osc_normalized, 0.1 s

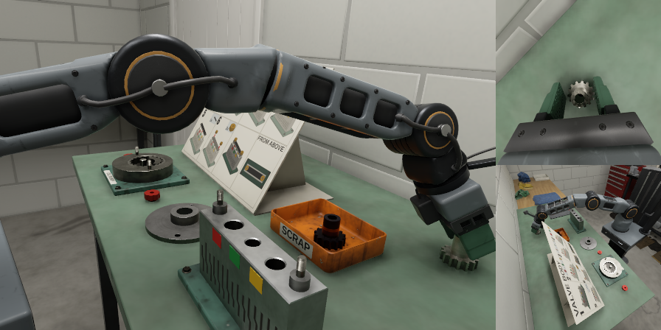R 704 -363 43, 41 -38 -83, -67 -74 1, 48. Camera 154 -492 297, 62 72 -33, 77 -64 4

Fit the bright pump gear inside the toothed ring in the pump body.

[0.000, 0.002, -0.005, 0.000, 0.000, 0.000, 0.68]
